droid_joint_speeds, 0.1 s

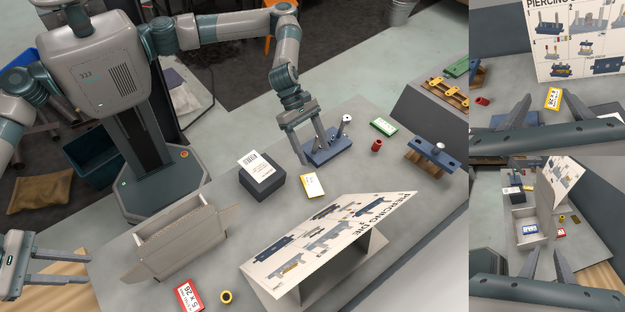R joints 68 44 -33 91 -87 93 -28, 691 -248 213, 25 62 -74, 93 -37 0, 36. L joints 91 71 -87 113 -121 65 52, 690 451 137, 68 5 -73, 8 -100 0, 82. Torso joints 644. Base. Camera 1036 -3 905, -51 25 -82, 51 86 -5

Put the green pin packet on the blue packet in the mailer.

[0.00, 0.00, 0.00, 0.00, 0.00, 0.00, 0.00, 0.72, -0.02, 0.24, -0.01, -0.38, 0.20, -0.28, -0.50, 0.36, -0.001, 0.000, 0.000, 0.00]
